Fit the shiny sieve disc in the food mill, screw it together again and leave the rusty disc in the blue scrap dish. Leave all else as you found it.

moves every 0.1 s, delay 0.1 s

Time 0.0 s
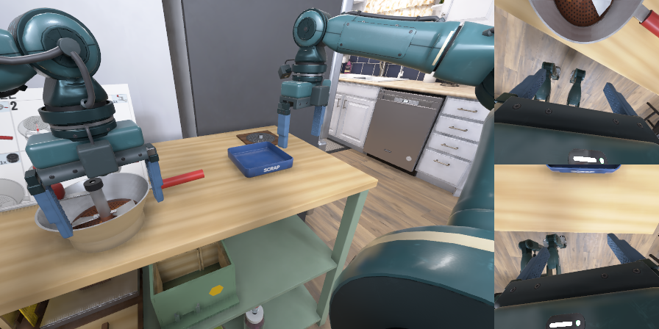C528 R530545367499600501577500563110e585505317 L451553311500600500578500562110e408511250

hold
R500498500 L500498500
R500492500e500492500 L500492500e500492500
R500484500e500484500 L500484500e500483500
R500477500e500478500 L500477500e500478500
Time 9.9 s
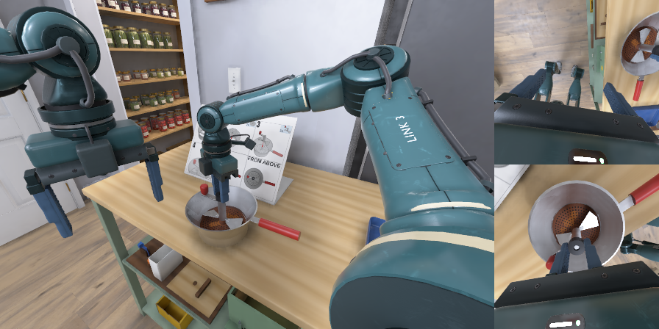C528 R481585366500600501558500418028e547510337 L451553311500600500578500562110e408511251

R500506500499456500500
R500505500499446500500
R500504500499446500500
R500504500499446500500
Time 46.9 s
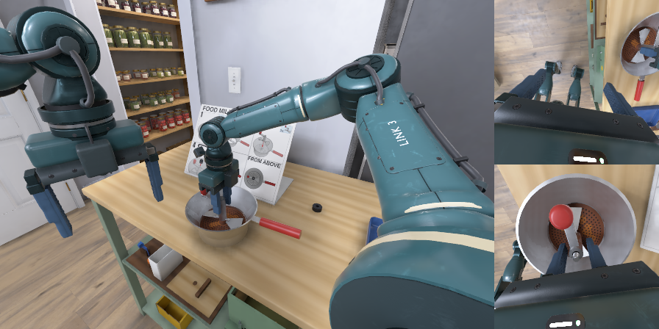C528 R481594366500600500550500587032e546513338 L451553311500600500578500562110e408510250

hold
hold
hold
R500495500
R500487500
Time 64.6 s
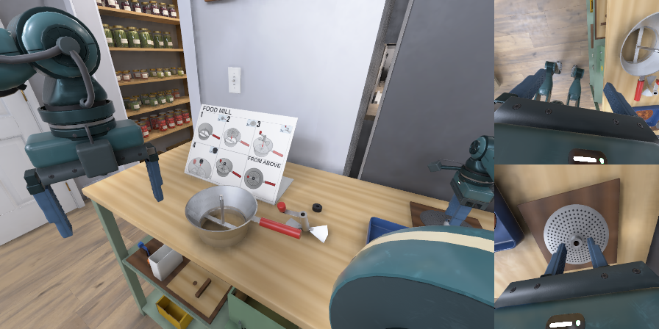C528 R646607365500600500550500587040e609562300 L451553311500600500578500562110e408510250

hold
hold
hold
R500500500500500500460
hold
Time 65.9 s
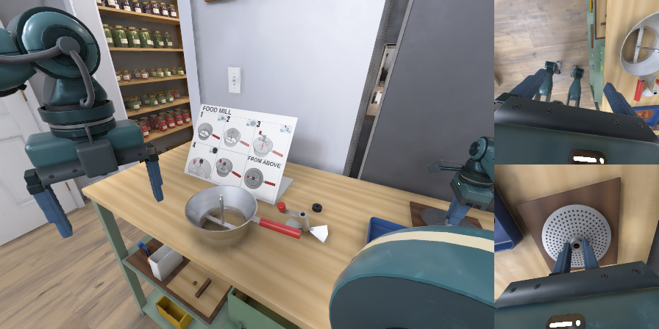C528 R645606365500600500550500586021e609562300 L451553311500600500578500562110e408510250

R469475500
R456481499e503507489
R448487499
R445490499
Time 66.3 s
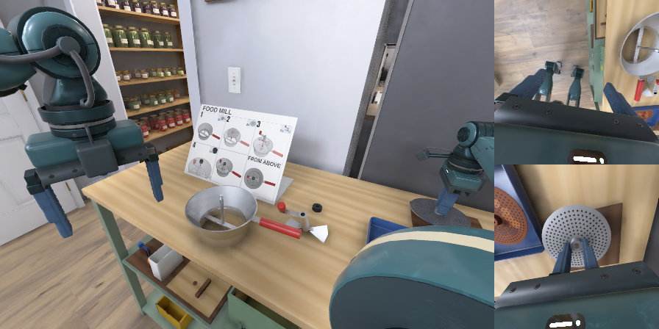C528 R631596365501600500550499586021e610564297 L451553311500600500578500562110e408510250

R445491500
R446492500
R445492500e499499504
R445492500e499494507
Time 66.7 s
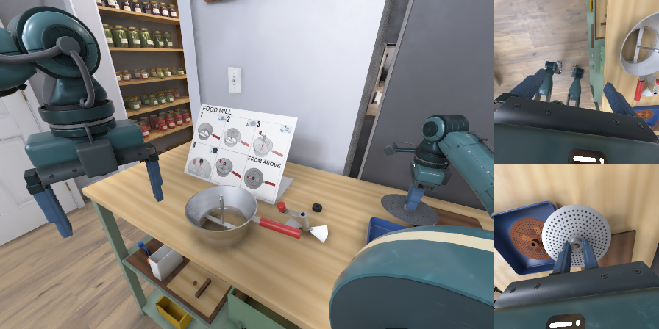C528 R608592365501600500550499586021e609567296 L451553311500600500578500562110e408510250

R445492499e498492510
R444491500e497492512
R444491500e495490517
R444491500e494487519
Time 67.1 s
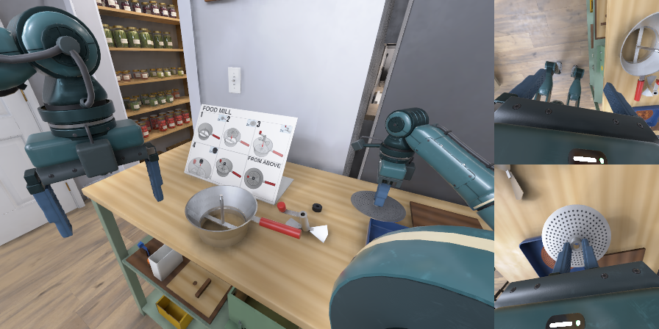C528 R585588365501600501550499586021e609565299 L451553311500600500578500562110e408510250

R445491500
R445491500
R445491501
R445492500
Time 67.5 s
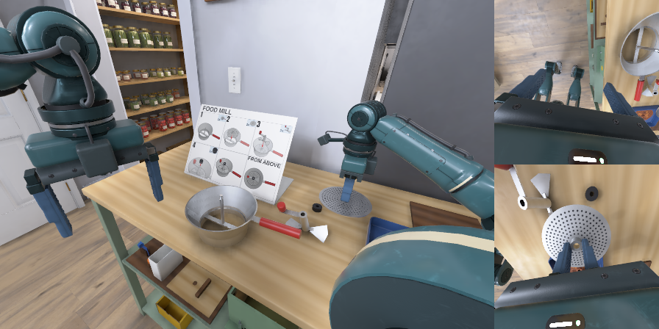C528 R562585365501600501550499587021e605558308 L451553311500600500578500562110e408510250

R445491500
R444491500
R445491500
R445491501
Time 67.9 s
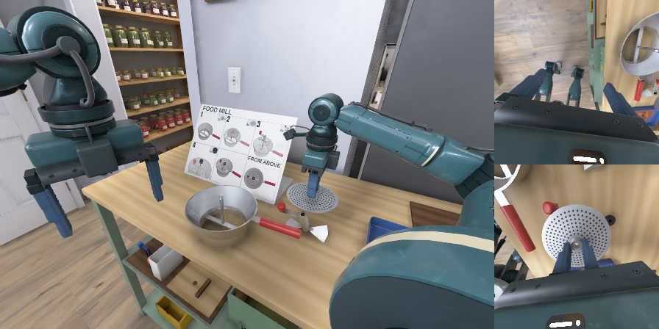C528 R539581365501600501550499587021e598546320 L451553311500600500578500562110e408510250

R446491501
R445492501
R445491501
R445491501
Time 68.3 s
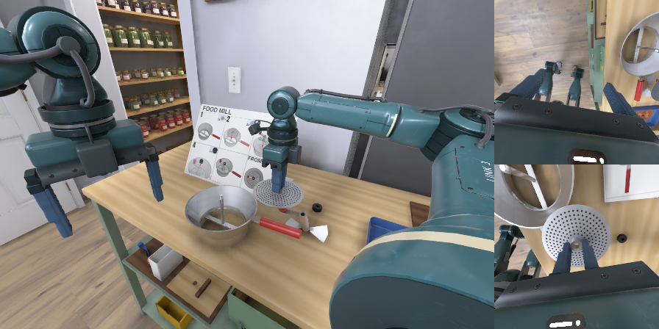C528 R516577365501600501550499587021e585531330 L451553311500600500578500562110e408510250

R445491501e453468514
R445492501
R449495501
R455501500
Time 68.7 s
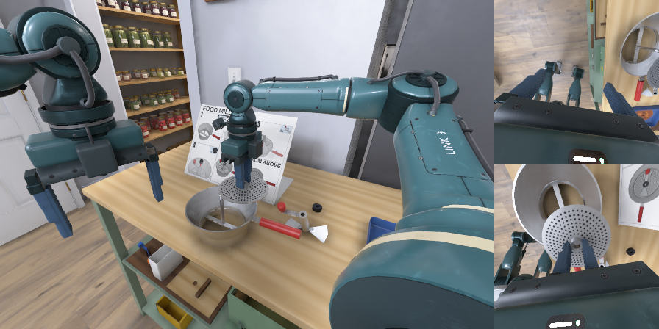C528 R494574365500600500550499587021e565518336 L451553311500600500578500562110e408510250

R468506501
R482510501
R492510500
R498505500
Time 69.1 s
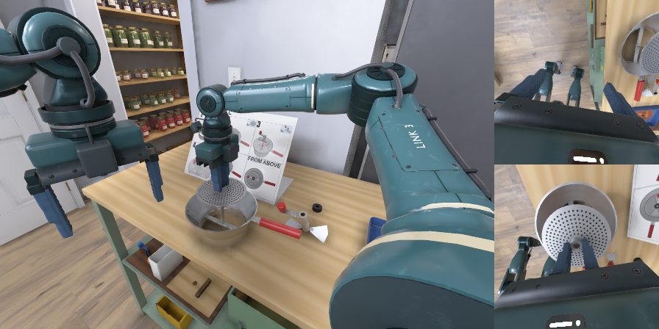C528 R482577365500600500550500587021e552515339 L451553311500600500578500562110e409511250

R499501500
hold
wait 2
R500501501
R501503501
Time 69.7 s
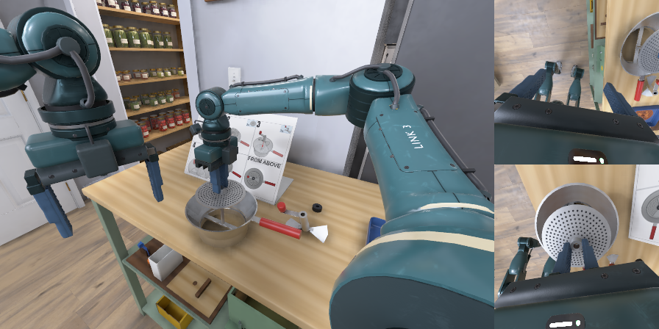C528 R481578365500600501550500587021e551516339 L451553311500600500578500562110e408511250

R501504501
R501505500
R500505500
R500505500
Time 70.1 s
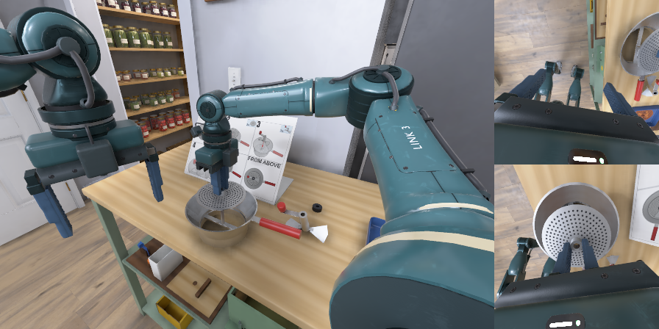C528 R482580365500600501550500587021e551516339 L451553311500600500578500562110e408511250

R500504500
R500504500
R500503500
hold
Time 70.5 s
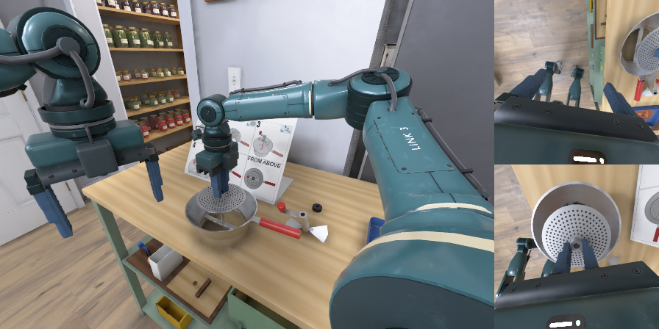C528 R482582365500600501550500587021e551517339 L451553311500600500578500562110e408511250

hold
R500500500
hold
R500506500499500500500
R500517500
R500528499e495504502
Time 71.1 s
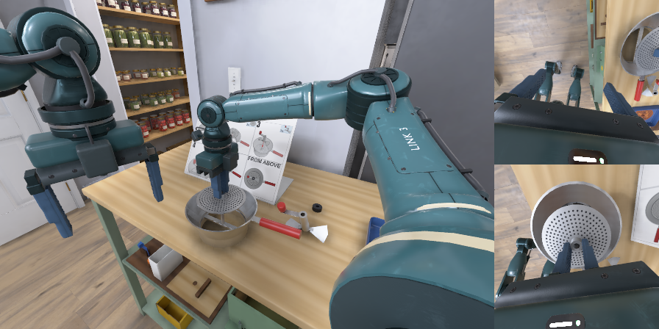C528 R482583365500600500550500587021e551517340 L451553311500600500578500562110e408511250

R500535499e493504502
R500535499
R500531500
R500525500
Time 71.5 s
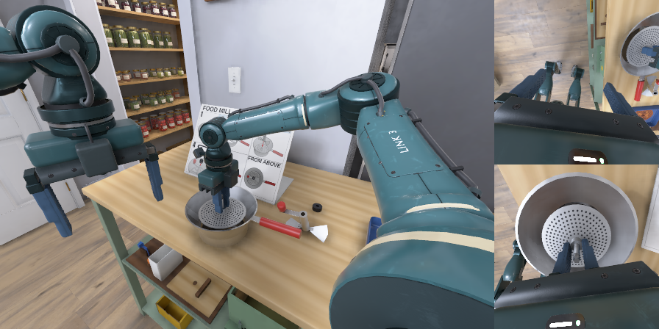C528 R482596365500600500550500587021e549520341 L451552311500600500578500562110e409510250

R500517500
R500509500500500500500e496501501
Re497498500
R500500500
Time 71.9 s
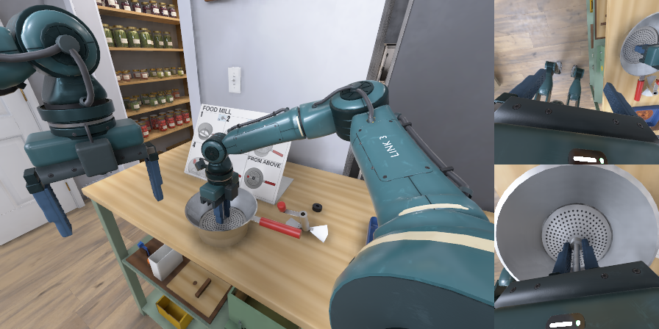C528 R481604365500600500550500587021e547522342 L451552311500600500578500562110e409510250

hold
hold
R500500500500500500521
hold
hold
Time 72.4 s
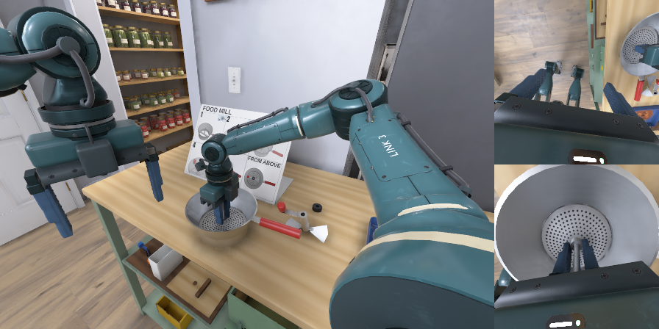C528 R481604365500600500550500587024e547522342 L451553311500600500578500562110e408510250

hold
hold
hold
R500495500
R500487500
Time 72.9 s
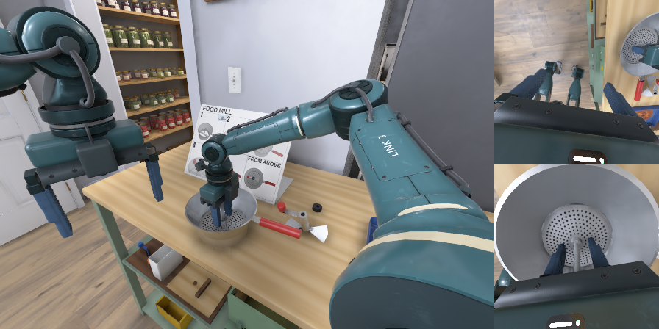C528 R481604365500600500550500587042e547522342 L451553311500600500578500562110e408510250

R500476500
R500467500
R500461500
R500457501
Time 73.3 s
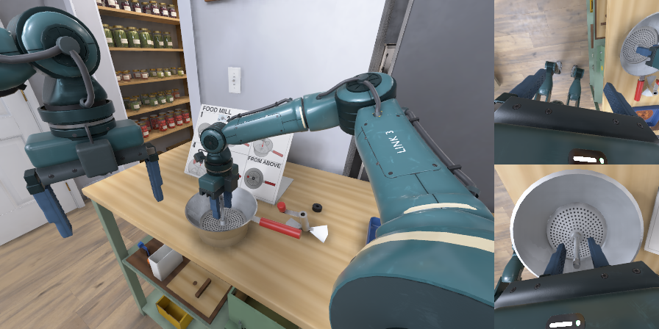C528 R481595365500600500550500587042e549518340 L451553311500600500578500562110e408510250

R508461499500500498500
R524468495502500496500
R539481492503500495500
R547493490504500495500
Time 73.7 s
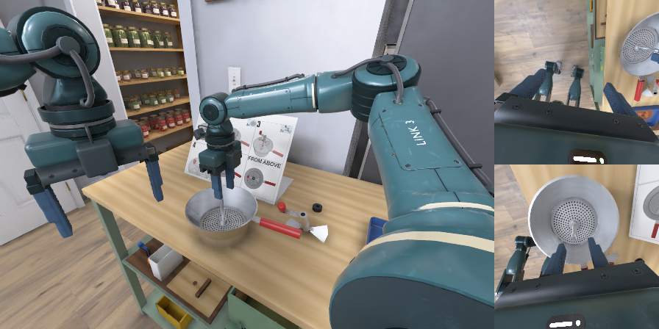C528 R486579364502600501550498587042e554512337 L451553311500600500578500562110e409510250

R550501489504500494500
R551504489505500493500
R551505489505500492500e541518488
R551506490505500492500
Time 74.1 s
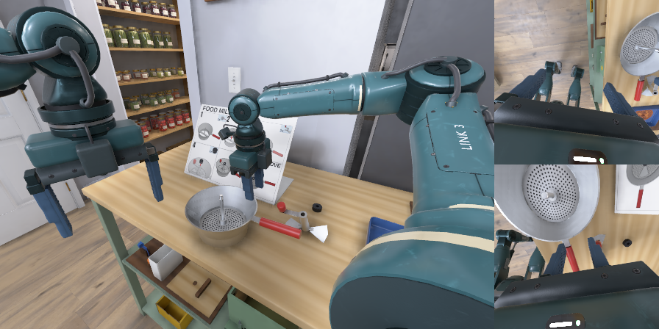C528 R506578360510599508549488586042e571514332 L451553311500600500578500562110e408510250

R547508492504500492500
R541510494504500493500
R531511497505500493500
R521512499505500493500
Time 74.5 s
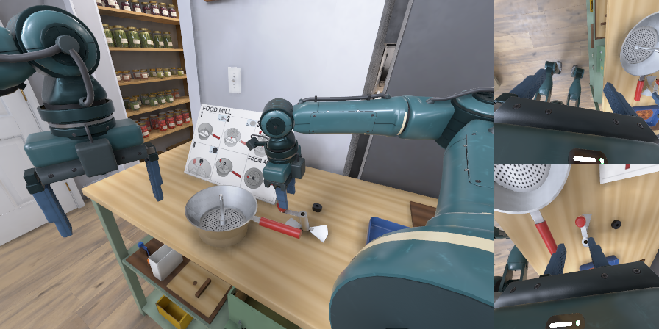C528 R526581356520597514548478585042e586524327 L451552311500600500578500562110e408510250

R513510501504500493500
R508507502504501494500
R504504502503500496500
R501502501501500498500
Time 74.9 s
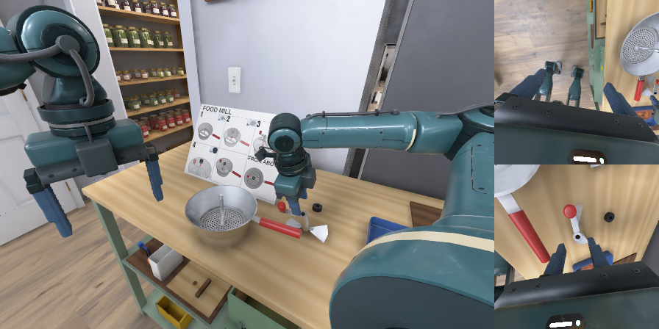C528 R532585357529594521546468583042e589528326 L451552311500600500578500562110e409510250

R500501500
hold
hold
R503508501
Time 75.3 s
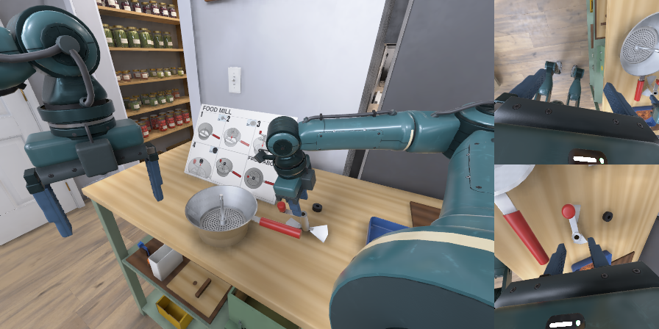C528 R533586357530593521545466583042e588527326 L451552311500600500578500562110e409510250

R506516503501500500500
R509524506502499501500
R509526507
R508524506
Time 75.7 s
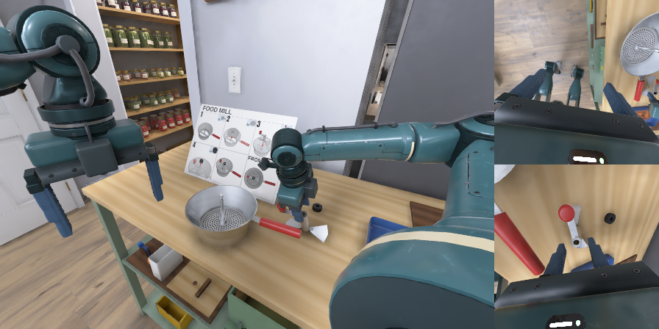C528 R535593359530593523545465582042e590531326 L451552311500600500578500562110e409510250

R506519504
R504513503
R503509502
R501505501
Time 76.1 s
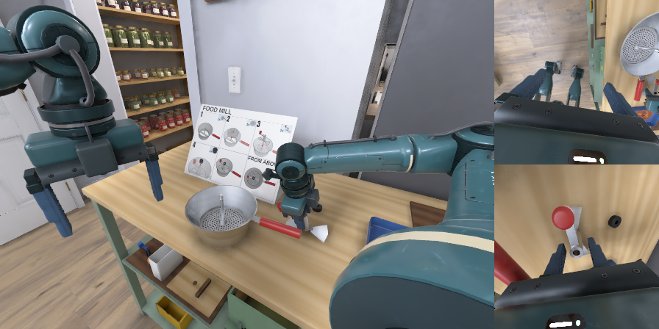C528 R538600360530593523545465582042e592535325 L451552311500600500578500562110e409510250

hold
hold
hold
R500499500500500500460
R500499500500500500460
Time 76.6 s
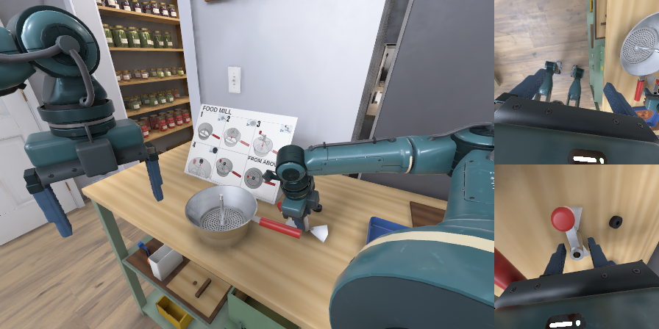C528 R538601360530593523545465582042e592535325 L451552311500600500578500562110e409510250

R500500500500500500461
hold
hold
hold
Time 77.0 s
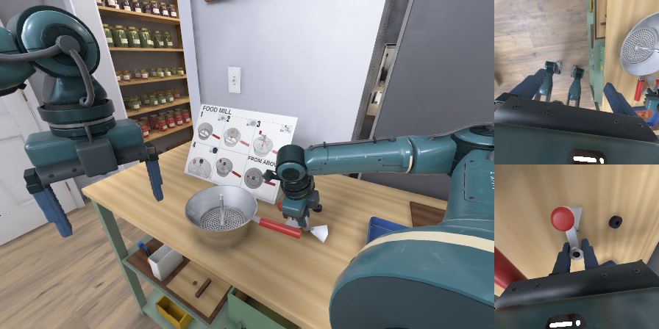C528 R538601360530593523545465582022e592535325 L451552311500600500578500562110e409510250

R498495499499500501500
R494485496498500502500
R487472494497500504500e500496500
R481463492497500505500e495488502
R475460492496500505500
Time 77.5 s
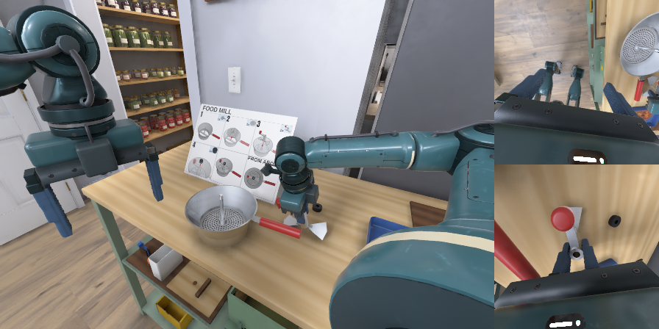C528 R535595359526594521546469583022e592534325 L451553311500600500578500562110e408510250

R469459494496500505500
R464463498496501505500
R459468501496501506500
R454474504495500506500
